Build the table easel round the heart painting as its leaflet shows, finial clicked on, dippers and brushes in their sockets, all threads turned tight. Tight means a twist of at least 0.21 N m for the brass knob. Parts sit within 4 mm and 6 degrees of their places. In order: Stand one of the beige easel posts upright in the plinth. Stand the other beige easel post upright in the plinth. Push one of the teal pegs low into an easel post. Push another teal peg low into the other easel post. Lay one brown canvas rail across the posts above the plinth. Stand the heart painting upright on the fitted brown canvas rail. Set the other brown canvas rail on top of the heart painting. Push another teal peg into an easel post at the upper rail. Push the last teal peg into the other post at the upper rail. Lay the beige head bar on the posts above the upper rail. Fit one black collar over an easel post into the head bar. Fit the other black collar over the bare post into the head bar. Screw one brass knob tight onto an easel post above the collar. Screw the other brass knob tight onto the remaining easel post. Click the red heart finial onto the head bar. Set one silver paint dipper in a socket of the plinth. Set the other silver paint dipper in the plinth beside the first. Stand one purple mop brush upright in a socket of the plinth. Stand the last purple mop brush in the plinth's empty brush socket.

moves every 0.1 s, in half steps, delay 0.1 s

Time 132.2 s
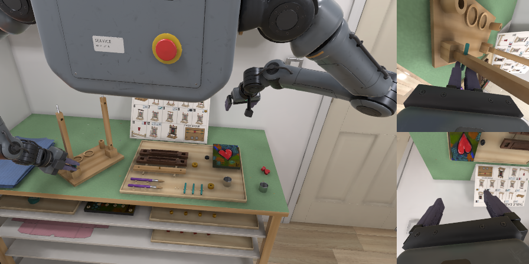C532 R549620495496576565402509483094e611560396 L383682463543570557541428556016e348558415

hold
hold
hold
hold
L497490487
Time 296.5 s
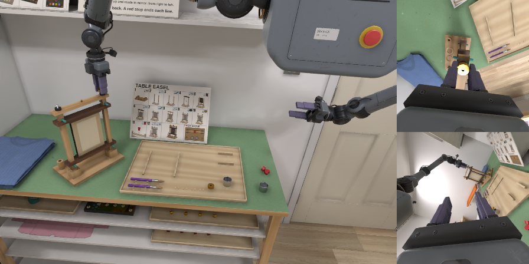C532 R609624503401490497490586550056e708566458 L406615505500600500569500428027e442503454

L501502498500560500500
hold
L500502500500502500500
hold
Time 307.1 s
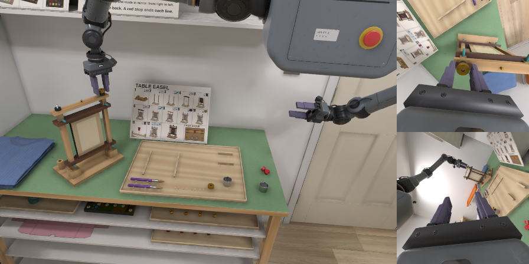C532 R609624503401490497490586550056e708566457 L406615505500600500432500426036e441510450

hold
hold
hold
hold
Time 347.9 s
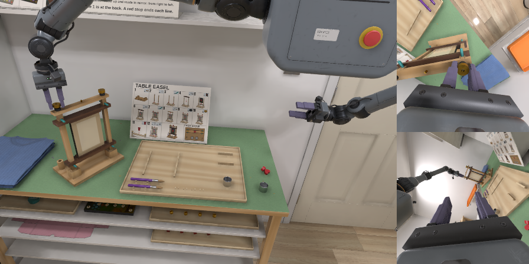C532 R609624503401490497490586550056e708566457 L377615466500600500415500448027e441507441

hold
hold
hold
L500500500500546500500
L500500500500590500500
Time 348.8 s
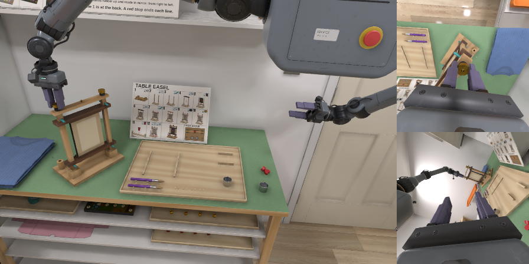C532 R609624503401490497490586550056e708566457 L377615466500600500404500529027e441505443

L500500500499602502500
L500500500499602502500
L500500500500604500500
L498500499500604500500
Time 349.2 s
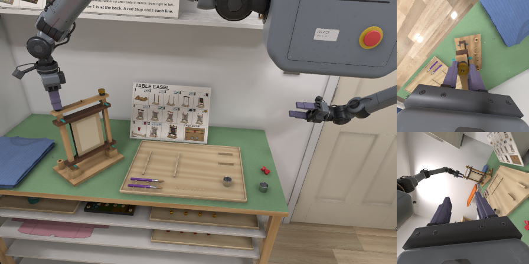C532 R609624503401490497490586550056e708566457 L377615466500600500454500589027e441502445

L498500499500602500500
L500500500499602502500
L500500500499604502500
L498500499500604500500
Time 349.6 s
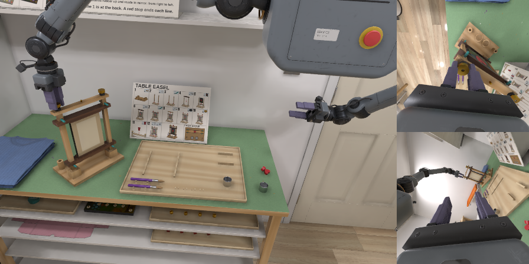C532 R609624503401490497490586550056e708566457 L377615466500600500532500595027e442500448

L498500499500602500500
L500500500499602502500
L500500500499604502500
L498500499500604500500
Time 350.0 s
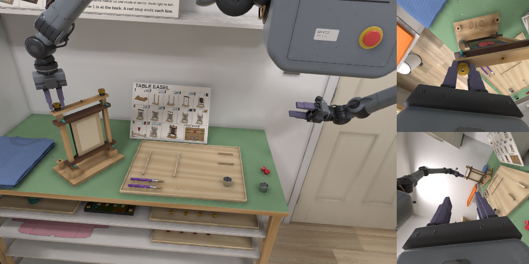C532 R609624503401490497490586550056e708566457 L377615466500600500590500543027e443499452

L498500499500602500500e502500510
L498500499500602500500
L498500499500604500500
L500502500500604500500
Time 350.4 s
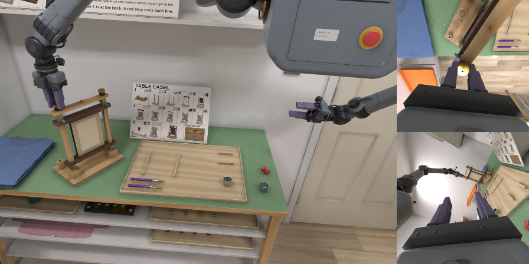C532 R609624503401490497490586550056e708566457 L377615466500600500594500465027e443499456

L500502500500602500500
L500502500500602500500
L500502497500604500500
L500502497500604500500
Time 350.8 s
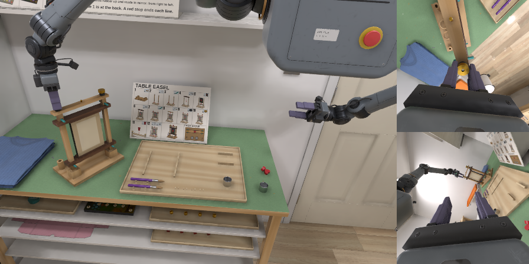C532 R609624503401490497490586550056e708566457 L377615466500600500540500408027e444500460

L498502499499602502500
L500502500499594502510
L501502498500558500509
L500502497500520500500
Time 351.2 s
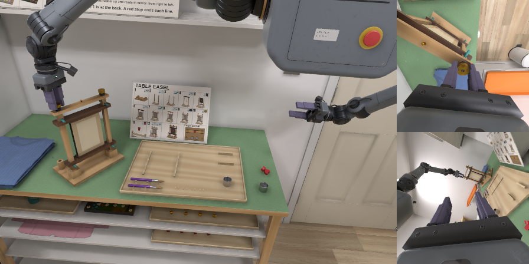C532 R609624503401490497490586550056e708566457 L377615467500600500469500405027e445502464

hold
L500500500500492500500
L499498502500454500500
L500500500500414500500
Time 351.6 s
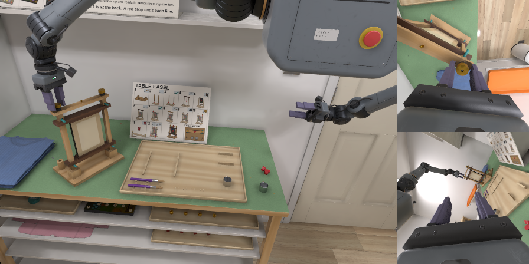C532 R609624503401490497490586550056e708566457 L377615466500600500472500404036e445503464

L502500501500400500500
L500500500500398500500
L500500500500396500500
L501500498500396500500
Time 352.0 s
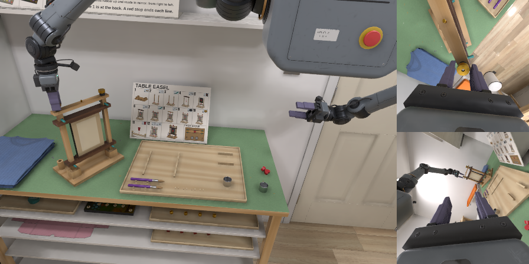C532 R609624503401490497490586550056e708566457 L377615466500600500547500412036e444501461

L500500500500398500500
L499500502500398500500
L500500500500396500500
L500500500500398500500
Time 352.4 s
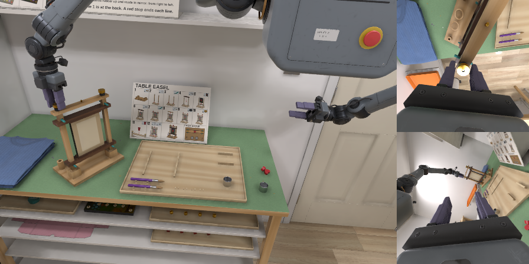C532 R609624503400490497490586550056e708566457 L377615466500600500596500473036e443499457

L500500500500398500500
L498500499500398500500
L500500500500398500500
L500500500500396500500
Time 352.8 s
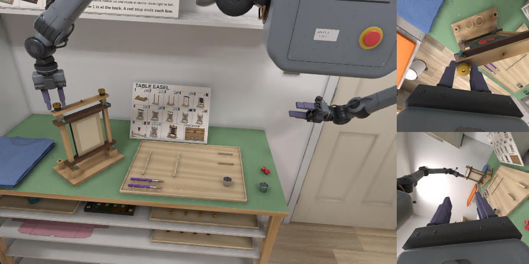C532 R609624503400490497490586550056e708566457 L377615466500600500587500550036e442499452

L500500500498396499500
L500500500498398499500
L500500500499398502500
L500500500500398500500
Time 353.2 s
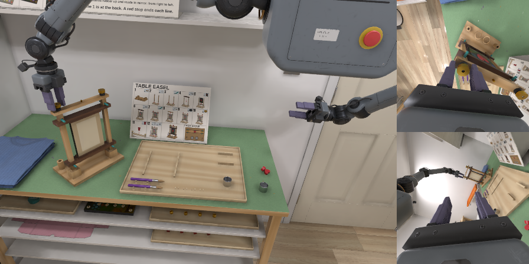C532 R609624503400490497490586550056e708566457 L377615466500600500524500597036e442501449

L500500500500398500500
L500500500500396500500
L500500500500396500500
L500500500500398500500
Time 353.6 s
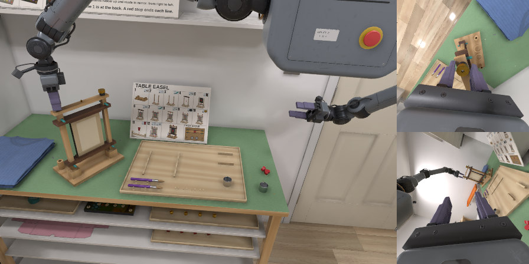C532 R609624503400490497490586550056e708566457 L377615466500600500447500585036e441502446

L500500500500398500500
L500500500500398500500
L500500500498396499500
L500500500498396499500
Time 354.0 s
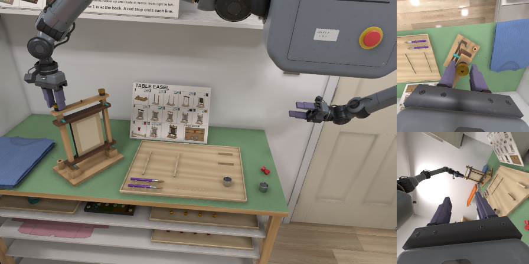C532 R609624503401490497490586550056e708566457 L377615466500600500402500522036e441505443

L500500500500398500500
L500500500500404500500
L500500500500440500500
L500500500
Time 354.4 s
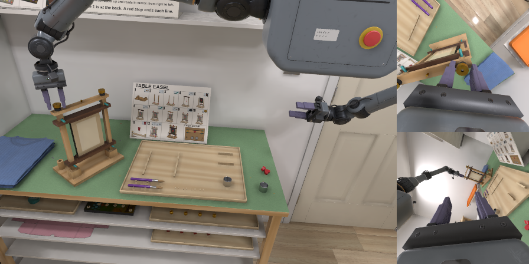C532 R609624503401490497490586550056e708566457 L377615466500600500413500451036e441507442

hold
L500500500500500500464
hold
hold
hold
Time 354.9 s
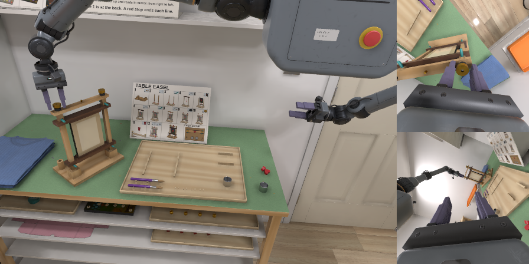C532 R609624503401490497490586550056e708566457 L377615466500600499415500448035e441508442

hold
hold
hold
hold
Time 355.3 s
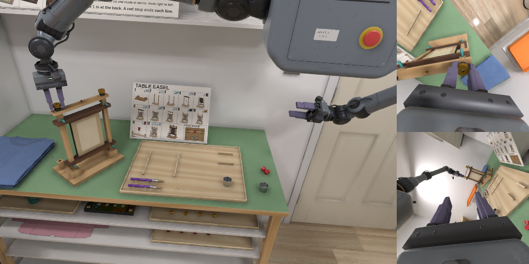C532 R609624503400490497490586550056e708566457 L377615466500600500415500448027e441508442

hold
hold
L498500499
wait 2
L498500499500546500500
L498500499500590500500
L500500497500602500500
L500500497500602500500
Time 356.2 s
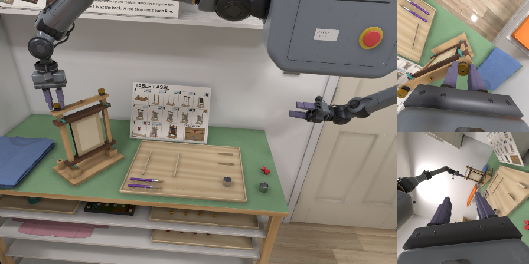C532 R609624503400490497490586550056e708566457 L377615466500600500402500480027e441507443

L498500499500604500500
L498500499500604500500
L500500500500602500500
L500500500500604500500e502492504
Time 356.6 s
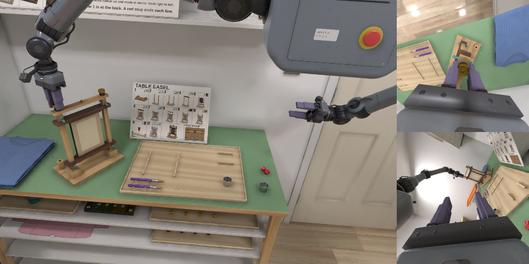C532 R609624503401490497490586550056e708566457 L377615466500600500417500556026e441504445

L500500500500604500500
L500500500500604500500
L501500498500602500500
L501500498500602500500
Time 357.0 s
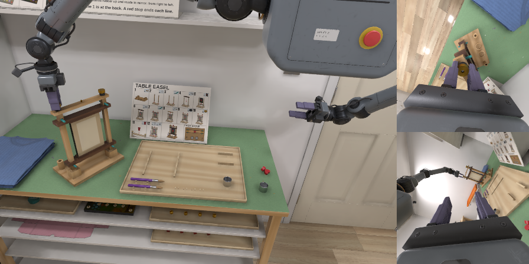C532 R609624503401490497490586550056e708566457 L377615466500600500483500598025e441502447

L498500499500604500500
L498500499500604500500
L500500497500602500500
L500500497500602500500
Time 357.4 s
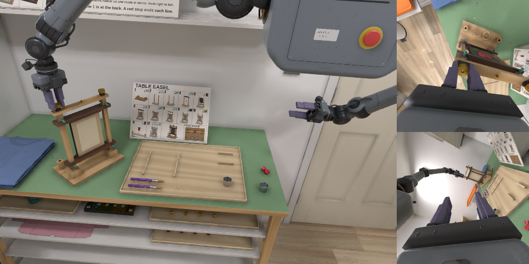C532 R609624503400490497490586550056e708566457 L377616466500600500559500581025e442500450

L500500497500604500500
L500500497500602500500
L498500499499602502500
L498500499499604502500
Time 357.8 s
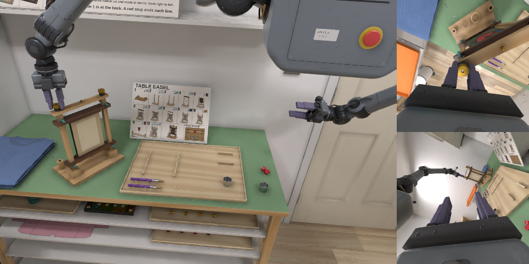C532 R609624503401490497490586550056e708566457 L377616466500600500599500515025e443499454

L497500497500604500500
L497500497500602500500
L497500497499602502500
L497500497499604502500
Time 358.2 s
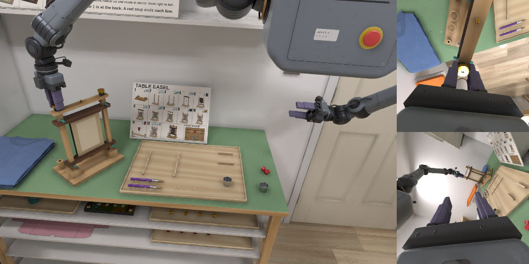C532 R609624503400490497490586550056e708566457 L377616466500600500579500439025e443500458

L497500497500604500500
L497500497499602502500
L497500497499602502500
L498500499500596500511
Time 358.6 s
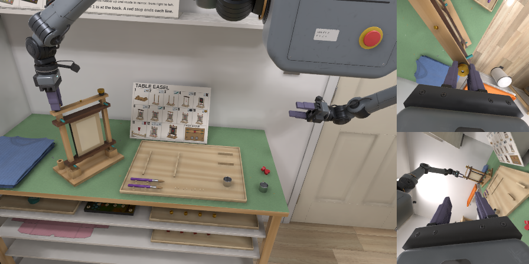C532 R609624503400490497490586550056e708566457 L377616466500600500511500401025e444502462

L498500499499558502500
L498500499499520502500
hold
hold
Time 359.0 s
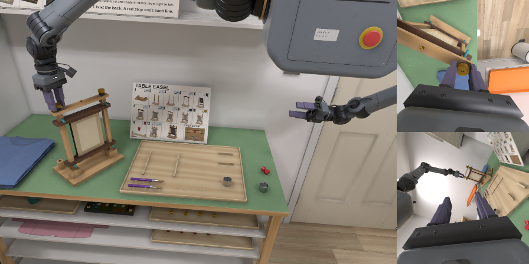C532 R609624503401490497490586550056e708566457 L377616466500600500465500406037e445503465

L500500500500498500500
L500500500500492500500
L500500500500456500500
L500500500500416500500
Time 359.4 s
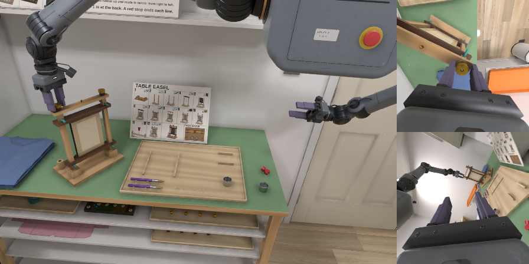C532 R609624503401490497490586550056e708566457 L377616466500600500468500405036e445503465

L500500500500398500500
L499500502500396500500
L499500502500398500500
L500500500500398500500
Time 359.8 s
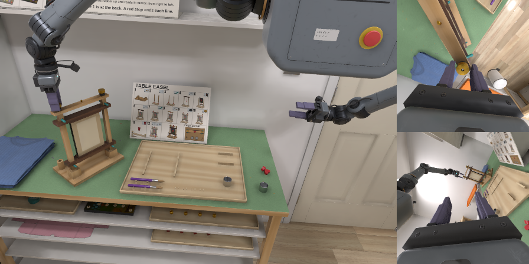C532 R609624503401490497490586550056e708566457 L377616466500600500538500408036e444501461

L501500498500396500500
L500500500500396500500
L500500500500398500500
L500500500500398500500
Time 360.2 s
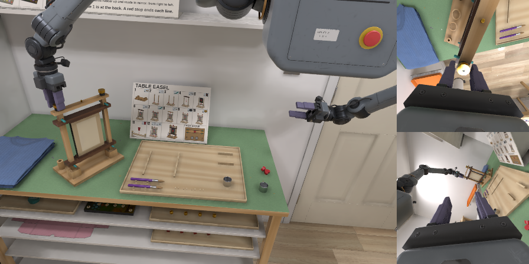C532 R609624503401490497490586550056e708566457 L377616466500600500593500463036e443500457

L500500500500396500500
L500500500500396500500
L500500500500398500500
L498500499499398502500
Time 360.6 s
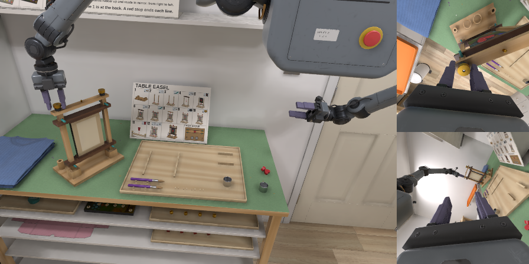C532 R609624503400490497490586550056e708566457 L377616466500600500591500541036e443499453

L499500502499398502500
L500500500500396500500
L500500500501398498500
L500500500500398500500
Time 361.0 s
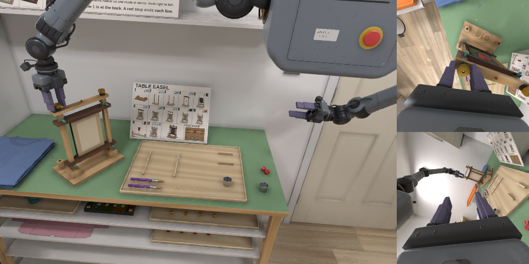C532 R609624503400490497490586550056e708566457 L377616466500600500534500594036e442500449

L500500500498398499500
L500500500500396500500
L500500500500396500500
L500500500500398500500
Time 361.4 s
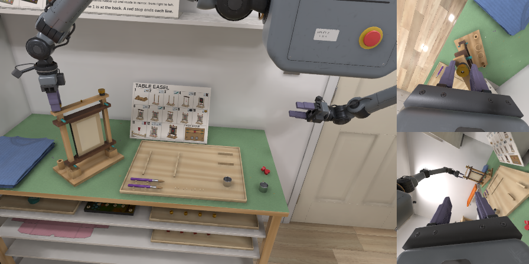C532 R609624503400490497490586550056e708566457 L377616466500600500456500590036e441503446

L500500500500398500500
L500500500500396500500
L500500500500398500500
L500500500500398500500
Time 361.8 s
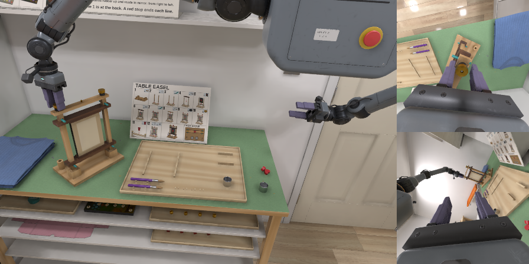C532 R609624503400490497490586550056e708566457 L377616466500600500405500531036e441505443

L500500500500398500500
L500500500501404498500
L500500500501440498500
hold
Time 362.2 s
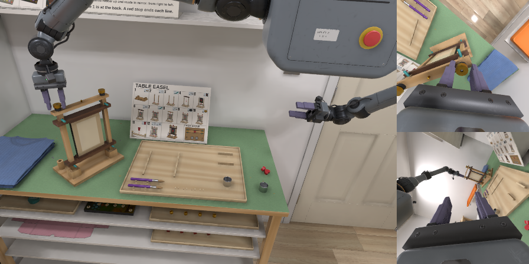C532 R609624503400490497490586550056e708566457 L377616466500600500410500456036e441507442

L500500500500498500500
L500500500500500500464
hold
hold
hold
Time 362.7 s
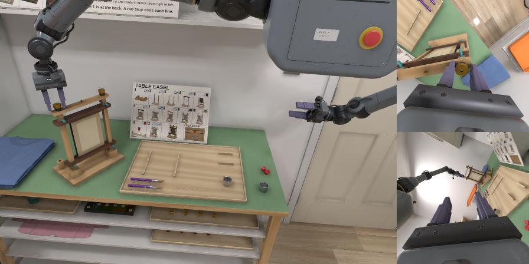C532 R609624503401490497490586550056e708566457 L377616466500600500415500448036e441507442

hold
hold
hold
hold
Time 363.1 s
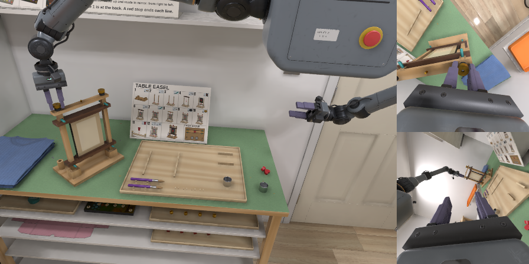C532 R609624503400490497490586550056e708566457 L377616466500600500415500448025e441507442

hold
L498500499499544502500
L498500499499590502500
L498500499499602502500
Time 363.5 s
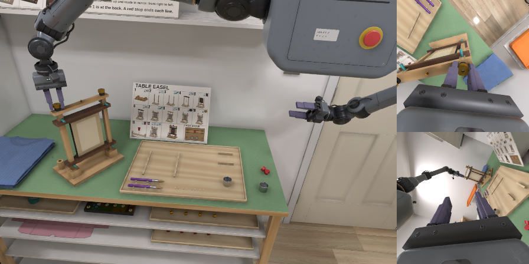C532 R609624503400490497490586550056e708566457 L377616466500600500408500461025e441507442

L498500499499602502500e501496506
L497500497499604502500
L497500497499604502500
L498500499499604502500
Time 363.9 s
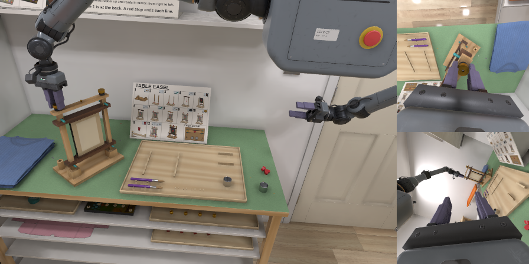C532 R609624503400490497490586550056e708566457 L377616466501600500408501538025e441506443

L498500499500604503500
L498500499500602503500
L498500499499604502500
L498500499500604500500
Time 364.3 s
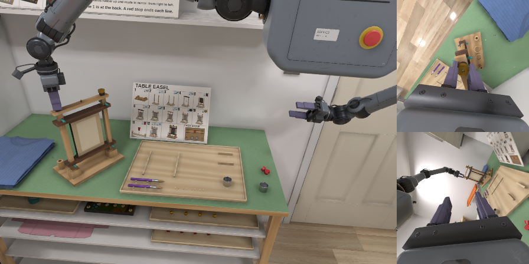C532 R609624503400490497490586550056e708566457 L377616466500600500463500593025e441503446

L498500499500604500500
L498500499500602500500
L500500497500602500500
L500500497500604500500
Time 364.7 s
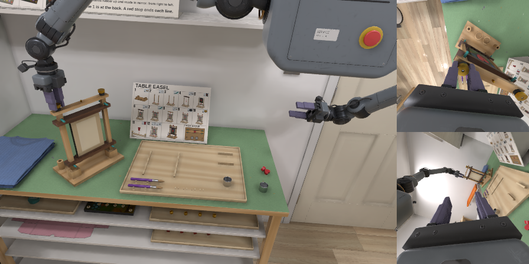C532 R609624503401490497490586550056e708566457 L377616466500600500541500591025e442501449

L498500499500604500500
L498502499500604500500
L498502499500604500500
L500502497500602500500
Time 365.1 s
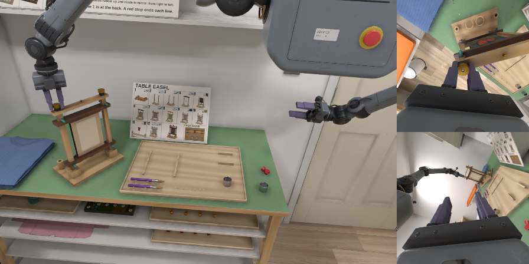C532 R609624503401490497490586550056e708566457 L377616466500600500594500534025e442500453

L500502497500602500500
L500502497500604500500
L500502497500604500500
L498502499500602500500
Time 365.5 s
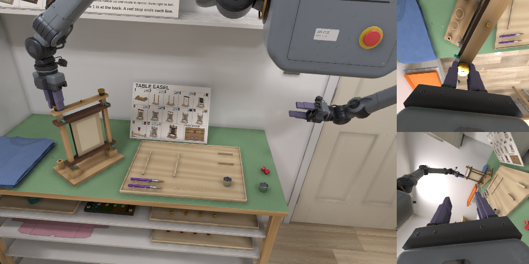C532 R609624503401490497490586550056e708566457 L377616466500600500590500456025e443500457

L498502499500596500500
L500502497500560500500
hold
hold
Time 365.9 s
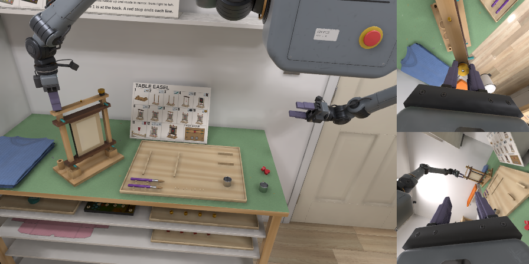C532 R609624503401490497490586550056e708566457 L377616466500600500546500411026e444501460

L501502498500502500500
hold
L500502497500504500500
L500502497500518500500
L500502497500530500500
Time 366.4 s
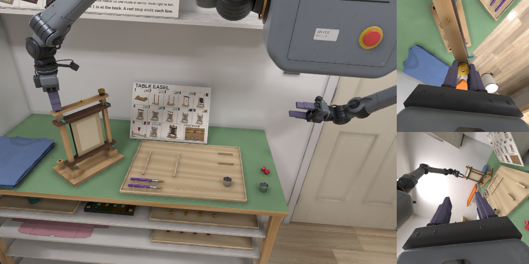C532 R609624503401490497490586550056e708566457 L377616466500600500542500409026e444501460

L500502500500522500500
hold
hold
L500502497499504502516
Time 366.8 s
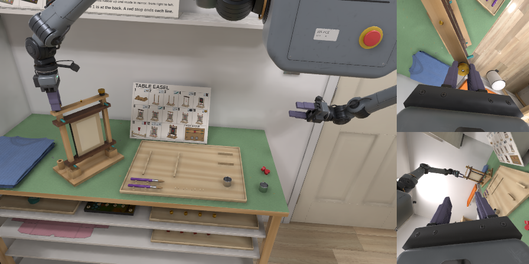C532 R609624503401490497490586550056e708566457 L377616466500600500532500405026e444501461

hold
L501502498500502500500
hold
hold
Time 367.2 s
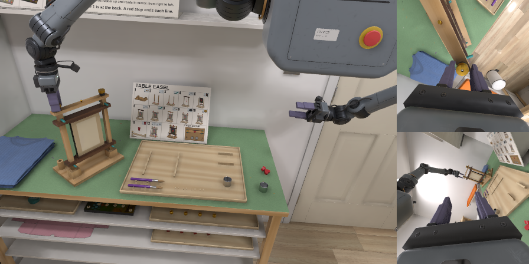C532 R609624503401490497490586550056e708566457 L377616466500600500531500405042e444501461

L499498502
hold
hold
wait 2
R506504499503502497500 L500486500
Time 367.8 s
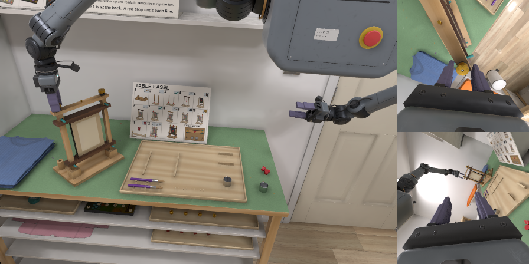C532 R609624503401490497490586550056e708566457 L377616466500600500531500405042e444501461

R510510498506506492488 L503466500
R511522496511512483500 L514446502501496498500
R508536494515514479500 L531436500501488496500e519432505
R499548489518516476500 L563446503504478493500
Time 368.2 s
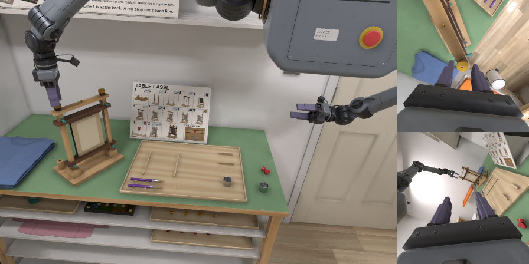C532 R610627502400497502499584554056e710564456 L379609466500600501532500405042e446495463

R487556484517516473500 L590462507508470491500
R481560482519516471500 L603480513507468488500
R477560484519514471500 L606494520506468487500
R474562481517514470500 L605504527506470487500
